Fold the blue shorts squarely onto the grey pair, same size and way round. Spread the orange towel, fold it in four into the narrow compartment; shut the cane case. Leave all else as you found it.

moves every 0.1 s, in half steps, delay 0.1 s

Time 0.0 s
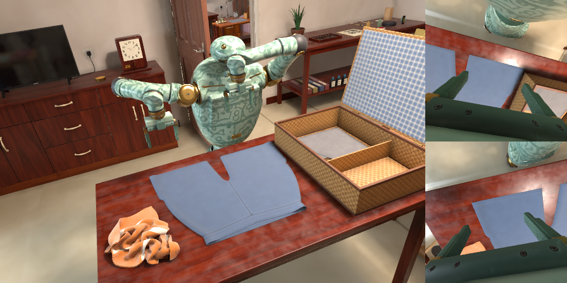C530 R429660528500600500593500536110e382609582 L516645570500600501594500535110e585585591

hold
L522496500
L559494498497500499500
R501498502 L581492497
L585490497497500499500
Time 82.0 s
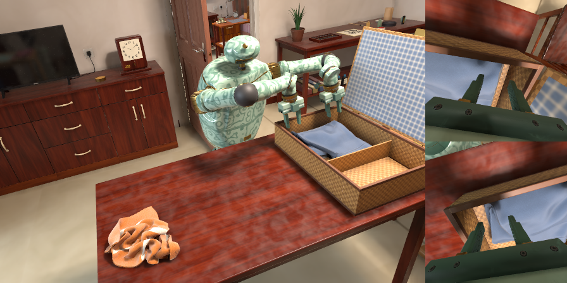C530 R581676568514599494594489532050e521610521 L634676587519598496593483532050e646630659

R501532502 L502532504
R498530501e507526497 L499530503
R499530503e507528497 L499530503
R499530503 L499532503
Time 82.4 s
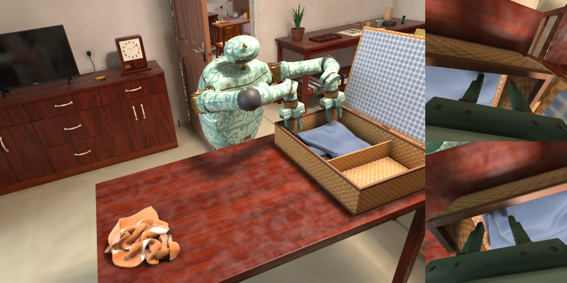C530 R582684569514599494594489532050e523616521 L636684588520598496593482532050e646634660

R498528501 L498528501
R498518501 L500516500
hold
hold
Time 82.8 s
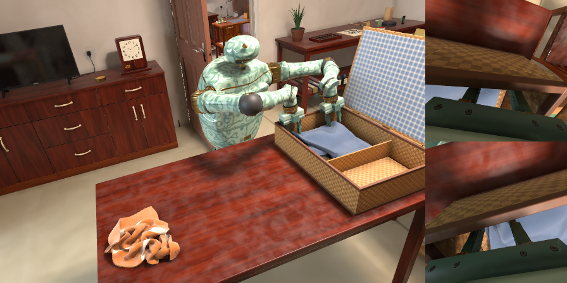C530 R582690569514599494594489532050e524620521 L636689588520598496593482532050e646637660

hold
R500498500
hold
R503498501
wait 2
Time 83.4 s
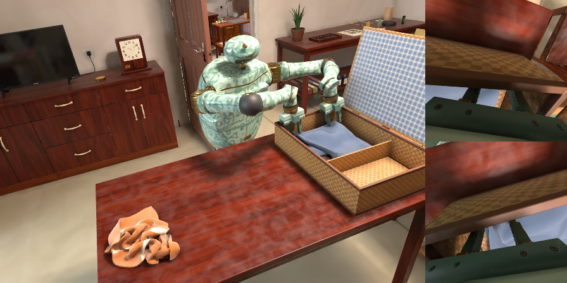C530 R582689569514599494594489532050e525620521 L636689588520598496593482532050e646637660

hold
R500500500500500500493 L498500501500500500493
R501500502500500500486 L496500500500500500486
R504500503
R503500501500500500493 L496498500500500500493
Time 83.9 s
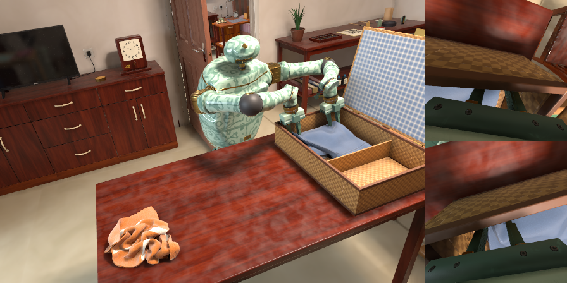C530 R582690569514599494594489532036e525620521 L635690588520598496593482532036e646637660

R503500501
R503500501500500500492 L497500499500500500493
R502500504 L497500499
R502500504500500500493 L496500500500500500492
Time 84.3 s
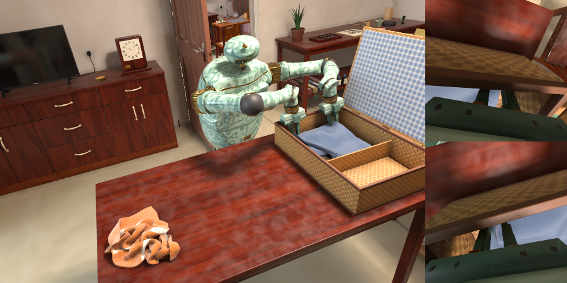C530 R583690569514599494594489532021e525620521 L635690588520598496593482532022e646637660

R503500501 L496500500
R503500501500500500494 L496500500500500500495
R504500503
R502500504500500500495 L497498499500500500495
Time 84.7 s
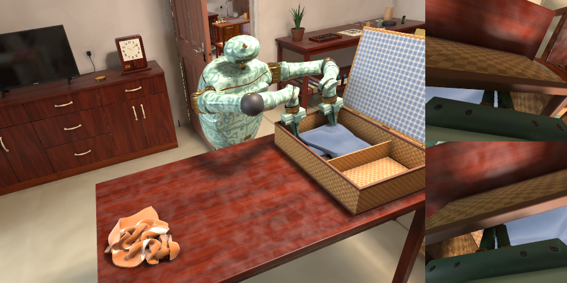C530 R584690569514599494594489532007e526620522 L634690588520598496593483532008e646637659

R501500502 L496498500
R503500501 L496500500
L497500499
hold
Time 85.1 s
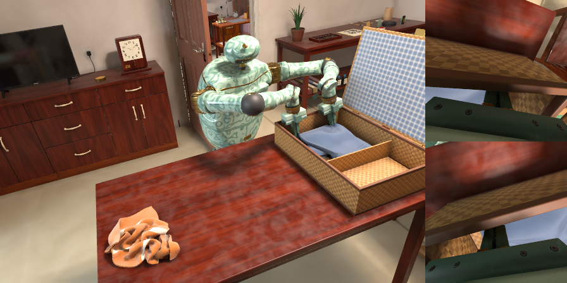C530 R585690570513599494594489532003e527621522 L634690588520598497593482532003e646637659

hold
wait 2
R501486497497500499500 L500486496497500499500
R503474492496500497500 L503474492496500500500
R505470491496500495500 L502470490496500500500
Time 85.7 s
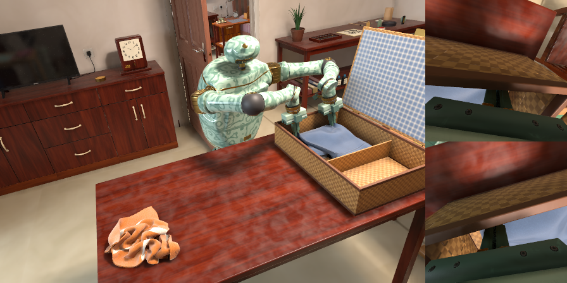C530 R585689570514599494594489532003e527620523 L634689587520598496593483532003e646636659

R503470492496500495500 L504472489496500500500
R503470492 L504472489494500501500
R505470491498500496500 L504470489494502501500
R505470491496500495500 L504470489496502500500
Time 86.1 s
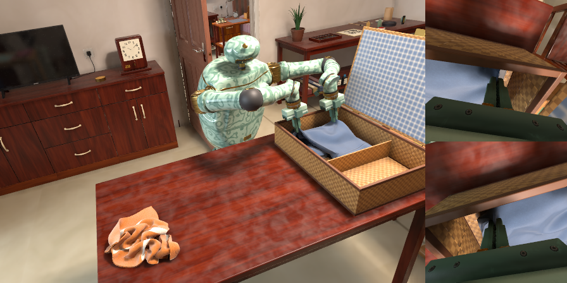C530 R586683568516598491594488533003e525615523 L635683585519598492593484533003e646634658

R504470489496502495500 L502470490496500500500
R506466484496502495500 L504466485493500499500
R506460480493502495500 L507460479492502497500
R507460479492502493500 L509460478491502495500
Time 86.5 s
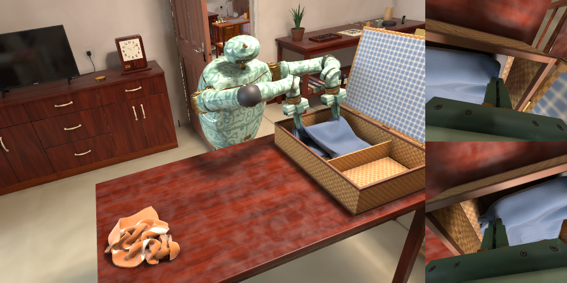C530 R587676565519597488594485532003e523611523 L636676582519597488593486532003e646631658

R507460479493502495500e488482499 L507460479491500495500
R507458479491500495500e492482502 L507460477492500497500
R508458476491500495500 L507458477492502497500
R508460476492502493500 L508458476489502496500
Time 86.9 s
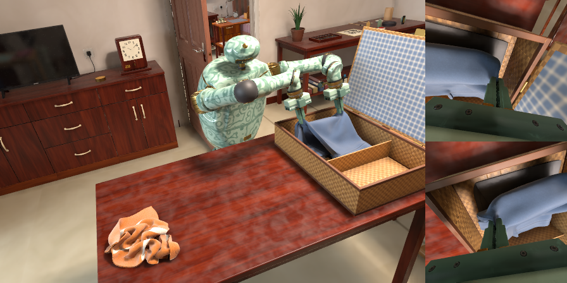C530 R589667560523596482593483532003e520606523 L637667576522596482593485533003e646629655

R506462480492502493500 L507462479491500495500
R504476489 L503476488494500496500
R501490497
hold
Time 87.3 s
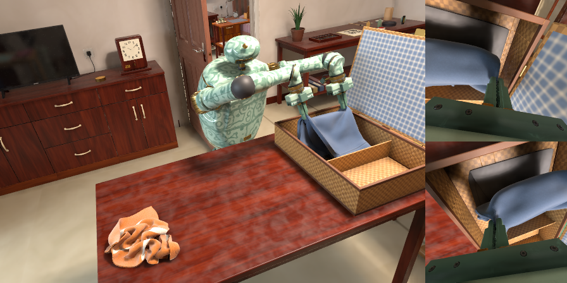C530 R591660555527594477593481532003e518602523 L639660572524594476593485533003e646626653

hold
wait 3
R497500504
hold
R498498501
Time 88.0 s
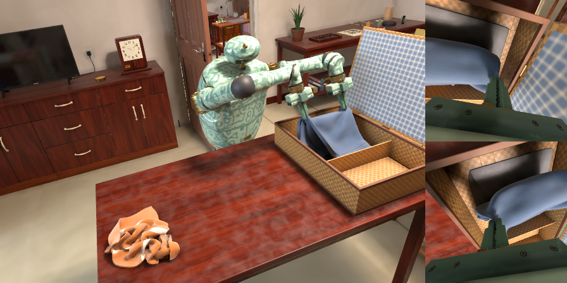C530 R591660555527594477593481532003e518602523 L639660572524594476593485533003e646626653

hold
hold
R500496500 L500494500
R501482493497500499500 L503482492
R504468485496502497500 L505468482497500499500
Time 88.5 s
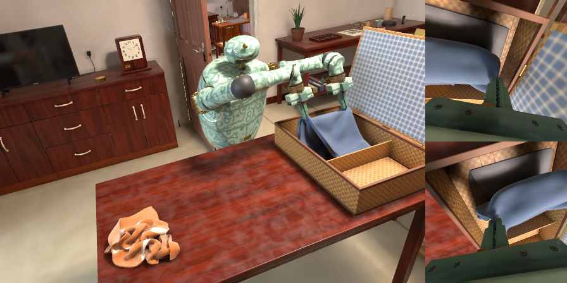C530 R591660555527594477593482532003e518602523 L639659572524594476593485533003e646626653

R506462480496502495500 L506462480495502498500
R506462480496500495500 L506462480494502496500
R506462480496500495500 L507462481494500496500
R506462480496502495500 L507462481494500496500
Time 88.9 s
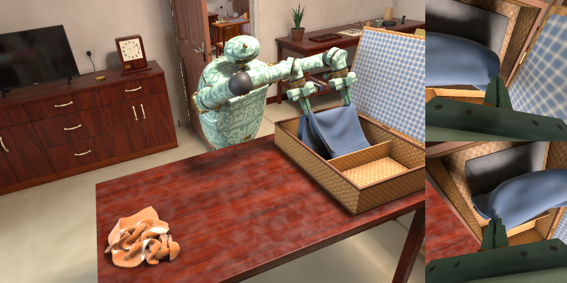C530 R592652550529592474593480532003e516599524 L641652567525593472593485532003e645623650

R507462481494502496500 L506462480493500499500
R507462481494502496500 L506462480493500499500
R507462481496500495500 L506460480494500496500
R506460480496500495500 L506460480494502496500
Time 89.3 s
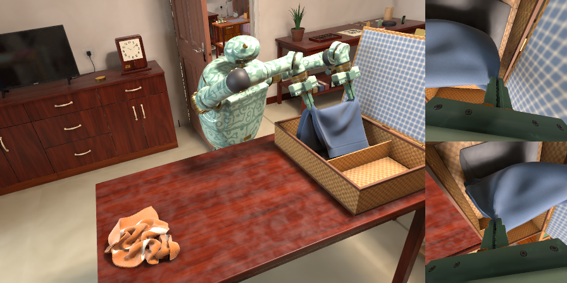C530 R594644546531590470592479532003e514596525 L642644562526591468593485533003e644620647

R507456477493502495500e497492504 L507456479494502496500
R508450476491502495500 L509452478492500497500
R507448477491502495500 L508450476491500495500
R507448477491502495500 L507448477491502495500
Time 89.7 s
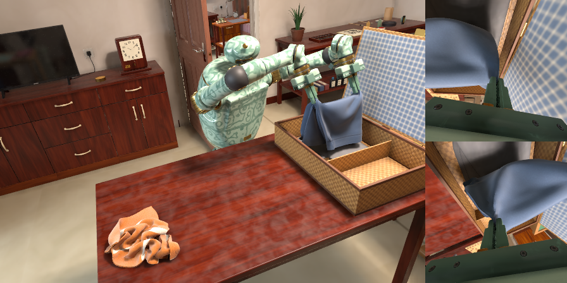C530 R596634540533588466592478532003e513594525 L644634557527589464593485533003e643616642

R508450476491502495500 L507446477489502496500
R508448476489502496500 L508448476489500496500
R507448477489502496500 L508450476491500495500
R507448477491502495500 L507448477491502495500
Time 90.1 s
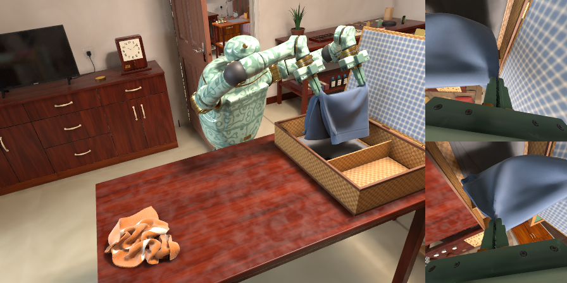C530 R598623535535585459592478532003e512590528 L646623551529586458593485533003e641612638

R507448477491502495500 L507448477491502495500
R507450479491502495500 L507452477491500495500
R503470488 L505470487494500496500
hold
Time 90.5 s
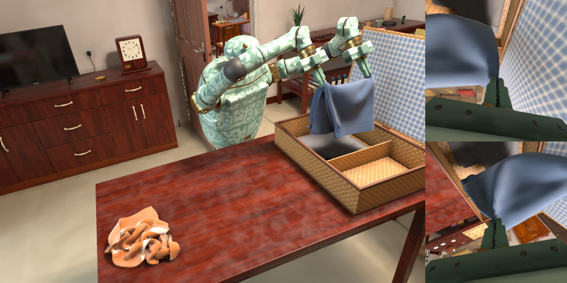C530 R599613529536581454592477532003e513587531 L648613546531582453593484533003e638608633

hold
hold
hold
hold
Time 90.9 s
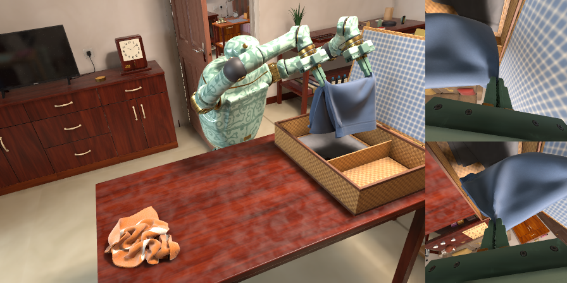C530 R599613529536581454592477532003e513587531 L648613546531582452593484533003e638608633

hold
L499496503
hold
hold
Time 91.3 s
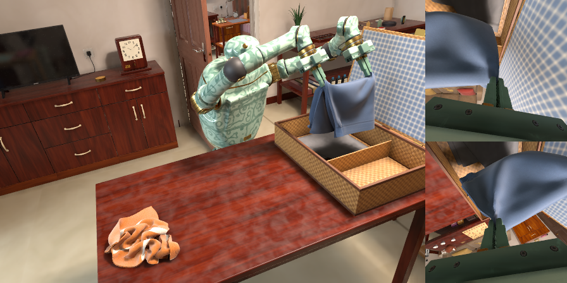C530 R599613529536581454592477532003e513587531 L648612546531582452593484533003e638608633

hold
hold
hold
hold
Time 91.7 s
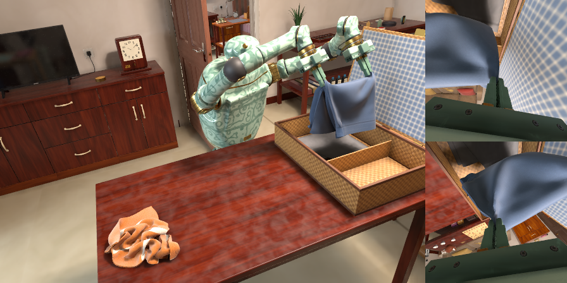C530 R599613529536581454592477532003e513587531 L648612546531582452593484533003e638608633

hold
hold
hold
hold
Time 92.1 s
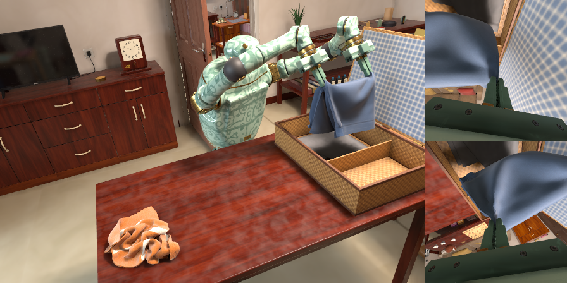C530 R599613529536581454592477532003e513587531 L648612546531582452593484533003e638608633

hold
hold
hold
hold
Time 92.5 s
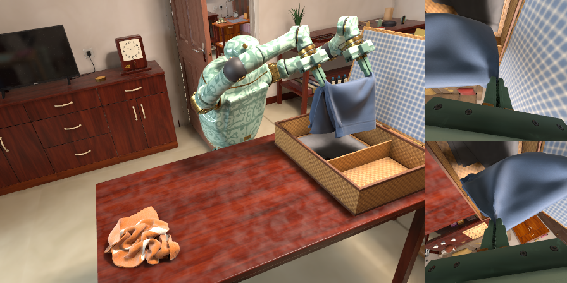C530 R599613529536581454592477532003e513587531 L648612546531582452593484533003e638608633

hold
hold
hold
hold
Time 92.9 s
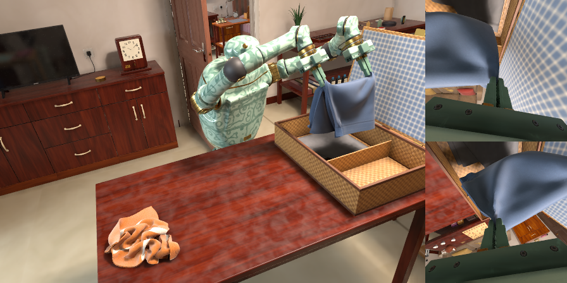C530 R599613529536581454592477532003e513587531 L648612546531582452593484533003e638608633

hold
hold
hold
hold
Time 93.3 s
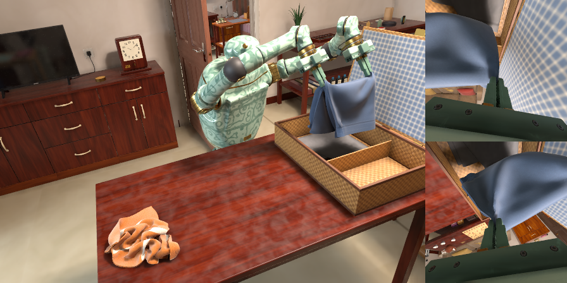C530 R599613529536581454592477532003e513587531 L648612546531582452593484533003e638608633

hold
hold
hold
hold
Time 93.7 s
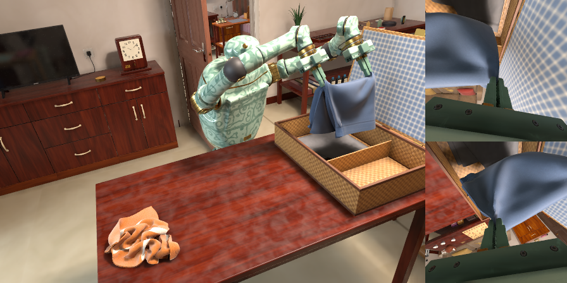C530 R599613529536581454592477532003e513587531 L648612546531582452593484533003e638608633

hold
hold
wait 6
R507494479495502498500 L507496479495500498500
R517490456491502495500 L517492456491502495500
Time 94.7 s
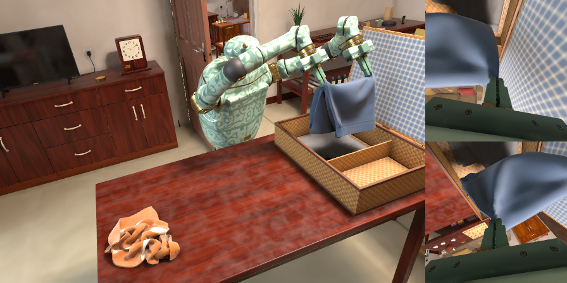C530 R599613529536581454592477532003e513587531 L648612546531582452593484533003e638608633

R520492446489502496500 L519492447489502496500
R519490447488502494500 L517490447487502495500
R519488451488502494500 L518490449488502493500
R518488449488502494500 L518488449488500494500
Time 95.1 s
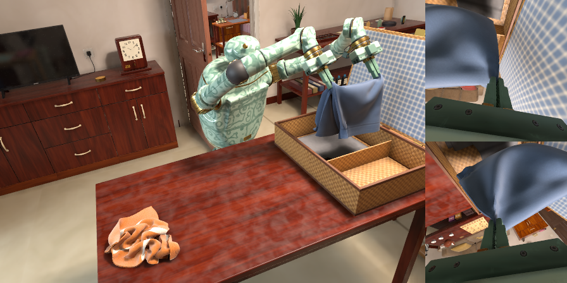C530 R604611518537577448592477532003e515590530 L652611535532578446593484533003e636610625

R518490449488502494500 L520490448488500494500
R519492451488502494500 L518490449486502494500
R518494454487502495500 L517494452486502494500
R514498455488502493500 L516498455487502495500
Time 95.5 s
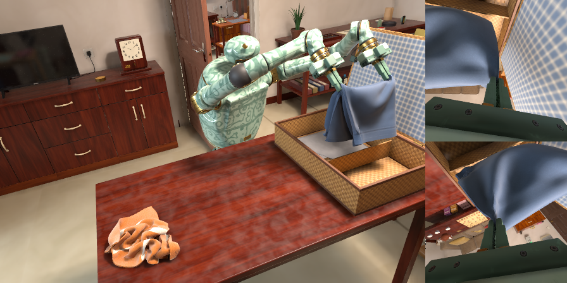C530 R608610506539571442592477533003e518593530 L656610524534572440593484533003e632611617

R514500455488504493500 L514502455487502495500
R514500455488504494500 L514502455488502493500
R515502457487502495500 L514500455488502493500
R515504457487502495500 L515502457487500495500
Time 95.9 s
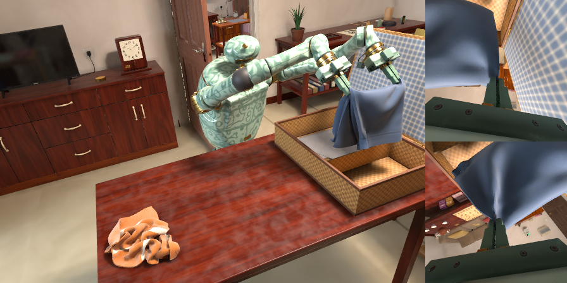C530 R611611496539565435592477532003e520597529 L660611513535566433593483533003e629613611

R510518466491502495500 L510516466489500496500
R509530478494500496500 L508530474492502497500
R507536481495500498500 L506534480495502498500
R505536482496500497500 L507534481495500498500
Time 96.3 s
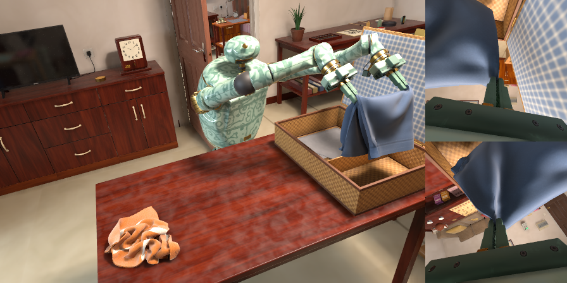C530 R614615488540559430591477533003e521601527 L663615505536560429593484533003e627616607

R504536480496502497500 L507536481495500498500
R506536480496502497500 L506536480496500497500
R507538481495500498500 L507538481496500497500
R506536484495500498500 L503536483495500498500
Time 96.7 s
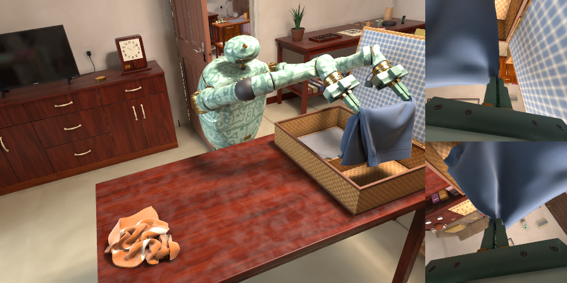C530 R616624484540557428592476533003e522606524 L665624501537557427593483534003e627621605

R501532497 L499532498497500499500
R494528512502500499500 L495528513
R492528520503500501500 L493526521503500501500
R492528520503500501500 L492526520
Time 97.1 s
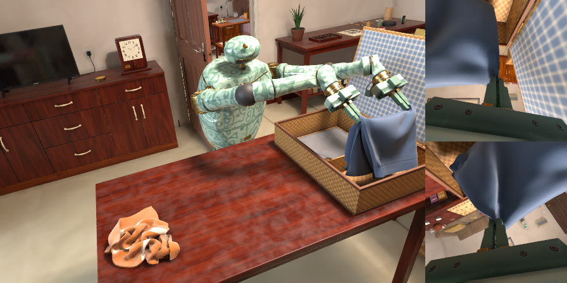C530 R616632482541555427591476533003e521610522 L665632499537556426592483534003e630627607

R492528520503500501500e493500495 L493528519503500501500
R492526520503500501500 L493528519503500501500
R488524526505498502500 L491524527505500502500
R488524530508498503500 L488524530506500504500
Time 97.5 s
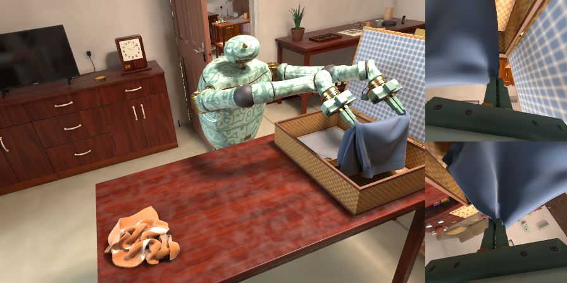C530 R615638487541557428591476533003e520610520 L663638503537558427593483534003e633631612

R487522533508500503500 L487522533506498504500
R488522535506500504500 L488520535508498503500
R487522533506498504500 L488520535508500503500
R487520533508498503500 L487520533506500504500
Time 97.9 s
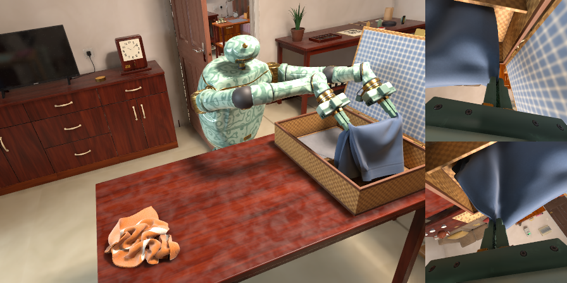C530 R613644493540561432592477533003e518611519 L661644510537562431593483534003e637634617

R487516533508498503500 L487516533508498503500
R486510536508498503500 L488510535508498503500
R486508536508500503500 L486508536506500504500e512492525
R486508536506500504500 L486508536508500503500
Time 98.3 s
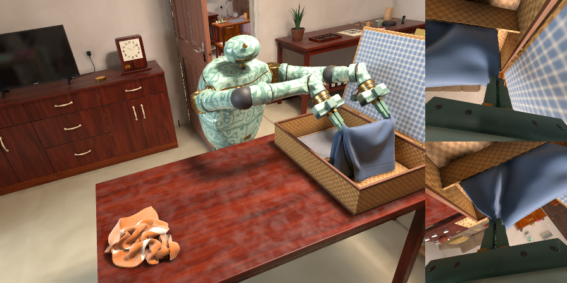C530 R610648501540566436591477533003e517611518 L659648518536567434593483534003e640635623

R487508537506498504500 L486508536508498503500
R486508536507498501500 L486508536508498503500
R486508536507498501500 L486508536508500503500
R489508532506498504500 L489506532506500504500
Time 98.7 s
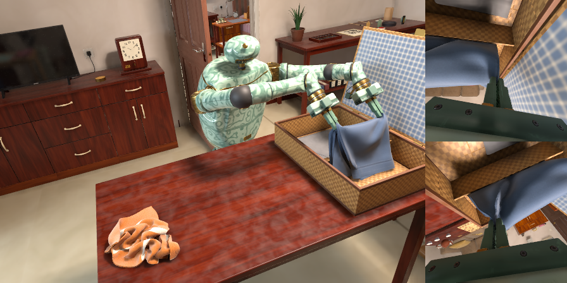C530 R607650508539570440592476533003e516610518 L656650525535571439593483533003e642634628

R492504520 L493504521
hold
L498498501
hold
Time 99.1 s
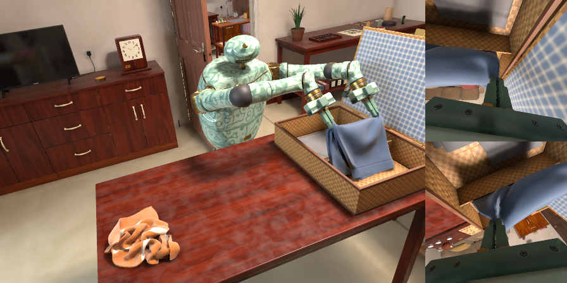C530 R606651513539572443592477533003e516609518 L654651530534573441593484533003e643634632

R499498503
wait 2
R499496503 L498498501502500499500
hold
L499496503
